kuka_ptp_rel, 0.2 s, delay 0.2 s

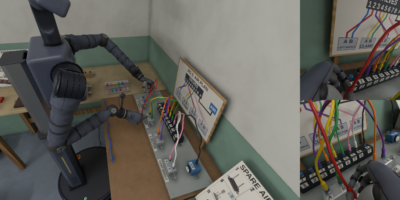R joints -27 -1 -19 124 -45 -47 102, 425 -139 97, 66 37 -65, 53 -85 5, 1, tips 17 35 106, 20 57 108, 7 45 63, -10 43 56, -22 41 51. L joints 81 34 -119 87 34 5 106, 558 9 141, -21 -72 -67, -95 31 -3, 1, tips 17 -35 106, 18 -56 108, 6 -45 63, -10 -43 56, -22 -42 51. Torso joints 787. Base. Camera 97 -815 843, 38 68 -63, 89 -46 4

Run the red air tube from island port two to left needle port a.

R: PTP_REL {A1 3.91, A2 -1.26, A3 -7.48, A4 -4.88, A5 -9.24, A6 -6.53, A7 11.60}
R: GRIP(0.0)
L: PTP_REL {A1 -1.13, A2 -8.97, A3 -2.77, A4 -12.44, A5 0.72, A6 8.25, A7 6.42}
L: GRIP(0.0)
